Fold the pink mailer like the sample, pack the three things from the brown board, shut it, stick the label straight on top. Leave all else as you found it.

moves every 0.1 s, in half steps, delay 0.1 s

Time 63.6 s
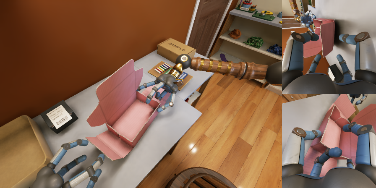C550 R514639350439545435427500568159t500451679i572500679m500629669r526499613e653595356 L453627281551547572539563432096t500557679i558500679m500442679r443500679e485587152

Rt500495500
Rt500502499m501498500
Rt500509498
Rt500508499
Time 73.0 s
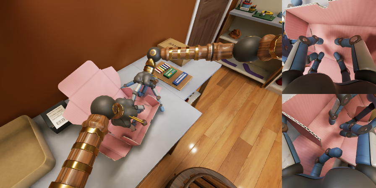C550 R494650360466568435411500546196t500354657i572500679m500634665r526500613e614576373 L486647339523587543534535413058t500538678i539500679m500461679r460499679e460575205

hold
Lt500515504
Rt500526520m500489507
Rt500527520m500488507 Lr491501503
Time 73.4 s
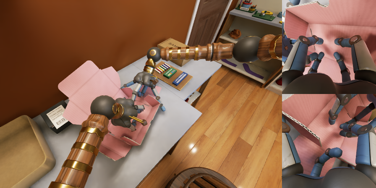C550 R494650360466568435411500546196t500350653i572500679m500633665r526500613e614576373 L486647339523587543534535413058t500538678i539500679m500461679r460499679e460575205

Rt500528519m500489507
Rt500531515m500492505
Rt500533513m501493504
Rt500534511
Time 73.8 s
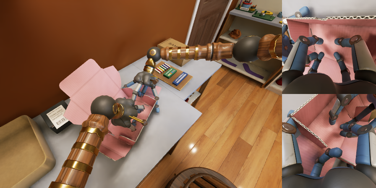C550 R494650360467568434411500546196t500384676i572500679m499627670r526500613e613576374 L486647339523587544534535413058t500539678i539500679m500461679r460500679e460575205

Rt500527506
Rt500517501
Lt500514504
Rt500499495m501493504r500497500 L502518496501500499500
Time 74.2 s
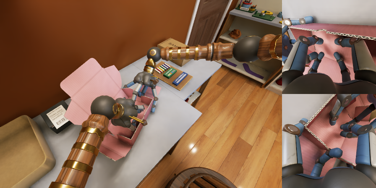C550 R494650359467568435411500546196t500405682i572500679m499625671r526502613e614576374 L486647339523587544534535413058t500539678i539500679m500461679r460500679e460575205

Rt500497494r500496500
Rt500497494r500495500
Rt500506496r500496501 Lr490501502
Rt500520499r500498501
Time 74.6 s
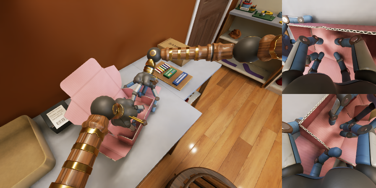C550 R493650359466568435411500547196t500401675i572500679m499623672r526498612e614577373 L486647339523587544534535413058t500538678i539500679m500461679r460499679e461575205

Rt500528502r500502502
Rt500512506r499504501 L502516496t500514505r491502503
Rt500511506r499504502
Rt500511506m500493504r498502503
